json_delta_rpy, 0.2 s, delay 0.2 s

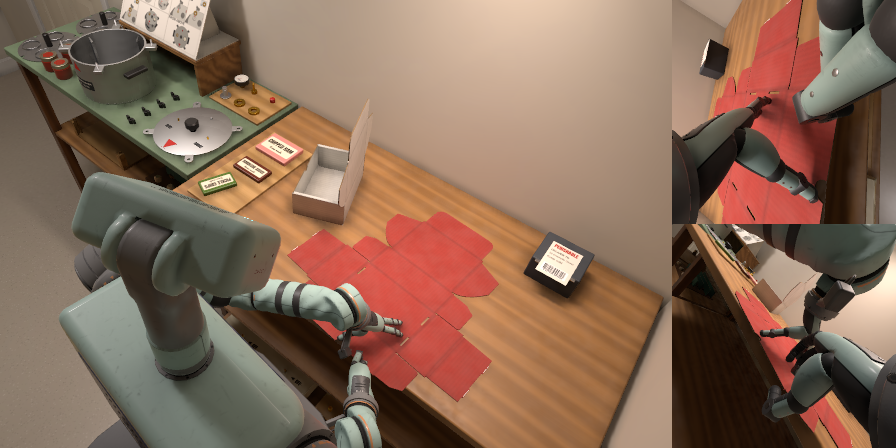R 305 -54 21, 38 24 -89, 70 55 45, 26, tips 13 13 91, 13 65 91, 5 37 63. L 389 13 6, -5 31 -95, -85 48 20, 81, tips 13 11 103, 32 -123 76, 2 -133 81. Base. Camera -73 -309 1005, 49 45 -75, 70 -71 4

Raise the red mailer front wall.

{"left": {"position": {"x": -0.3, "y": -0.3, "z": 0.3}, "index": {"index_x": -8.2, "index_y": 4.0, "index_z": 4.4}, "middle": {"middle_x": 1.7, "middle_y": 2.0, "middle_z": 2.1}}}
